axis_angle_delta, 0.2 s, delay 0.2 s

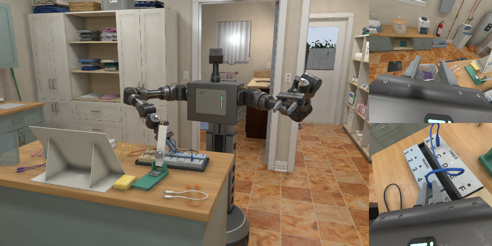R 556 -56 68, 10 72 -69, 99 -14 0, 10. L 704 529 374, 91 -23 -34, -24 -97 -1, 50. Base. Camera 1962 682 631, -87 -42 -25, -43 90 0

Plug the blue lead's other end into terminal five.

right position: -0.1 0.1 -1.2; rotation: -0.59 0.80 0.15 0.5; gripper: 0.0
left position: 0.1 0.0 0.0
base: 0.0 0.0 0.0
